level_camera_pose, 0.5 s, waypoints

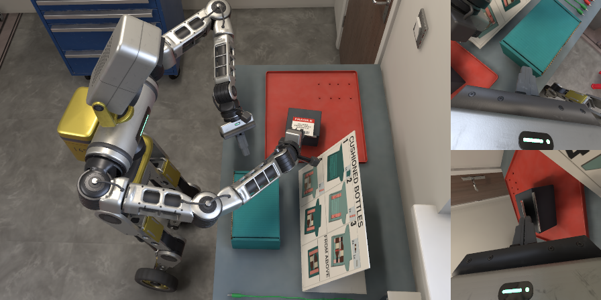R 161 1310 846, 37 51 78, -9 85 -52, 0. L -27 1290 775, 27 77 -58, -90 0 -43, 0. Base. Camera 1438, -6 85 52, 100 7 0
R540828462537551578491585448000 L493823444527577442410500457000 B500500500

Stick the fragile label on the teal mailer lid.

R521818429531542585495590457000 L493823444528577442410500457000
